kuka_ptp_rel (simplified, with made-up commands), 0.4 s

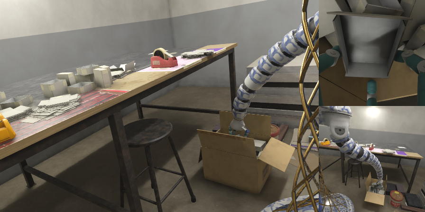R joints 5 20 -10 -5 -21 -9 -44, 794 -33 241, 25 6 -97, 28 95 13, 79, tips 0 -58 146, 38 24 147, -35 20 146. Torso joints 327. Camera -535 587 1009, 94 -11 -32, -17 -97 -15

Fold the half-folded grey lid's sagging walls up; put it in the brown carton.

PTP_REL {A1 0.46, A2 -0.01, A3 -0.25, A4 -0.01, A5 -0.48, A6 -0.03, A7 0.36}
GRIP(64.3)
